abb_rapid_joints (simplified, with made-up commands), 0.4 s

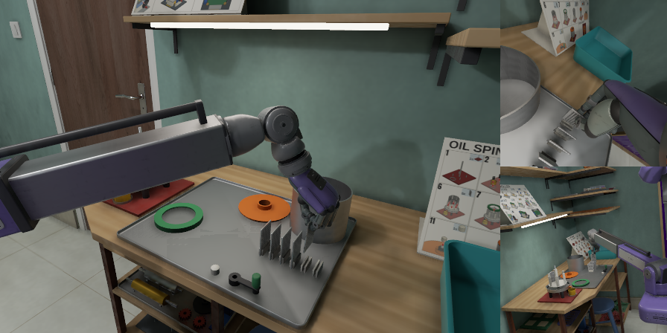R joints 37 102 301 -15 -76 48, 716 -535 128, 12 17 -98, 15 -98 -15, 0, tips 15 39 122, 21 53 121, 5 52 122, -9 31 78, -18 32 70. Torso joints 483. Base. Camera 193 -738 484, 75 53 -39, 59 -81 3
MoveAbsJ [37.1,101.6,301.1,-14.8,-76.3,48.0], v10, fine, tool0;
g_MoveTo 0.0;
Set_thumb [14.9,38.8,122.3];
Set_index [20.8,53.2,120.6];
Set_middle [4.5,52.5,122.2];
Set_ring [-8.6,31.1,78.4];
Set_little [-18.4,31.8,70.3];
Set_torso [482.6];
Set_base [0.0,0.0,0.0];

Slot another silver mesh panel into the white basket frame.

MoveAbsJ [32.7,106.4,284.6,-16.1,-81.9,50.1], v300, fine, tool0;
Set_thumb [16.2,46.5,119.2];
Set_index [20.2,50.0,119.8];
Set_middle [4.9,49.3,120.0];
Set_ring [-8.7,31.5,78.7];
Set_little [-18.1,32.0,70.8];
Set_base [0.0,0.2,0.0];
